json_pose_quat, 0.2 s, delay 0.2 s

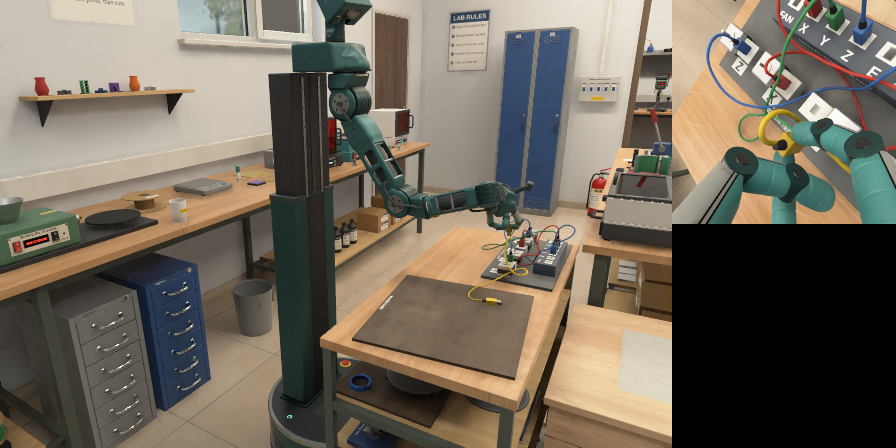R 540 187 136, 12 62 -77, 15 -78 -60, 23, tips 0 28 112, 14 8 151, -14 8 151. Base. Camera 861 -1283 593, -52 80 -30, 84 54 -2
{"arm": {"position": [0.540, 0.187, 0.136], "rotation": [0.326, -0.940, -0.052, -0.082], "gripper": 0.023, "thumb": [0.000, 0.028, 0.112], "index": [0.014, 0.008, 0.151], "middle": [-0.014, 0.008, 0.151]}, "base": [0.000, 0.000, 0.000]}

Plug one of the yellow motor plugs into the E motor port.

{"arm": {"position": [0.566, 0.214, 0.106], "rotation": [0.369, -0.929, -0.021, -0.021], "gripper": 0.008, "index": [-0.003, -0.002, 0.141], "middle": [0.002, -0.002, 0.141]}}
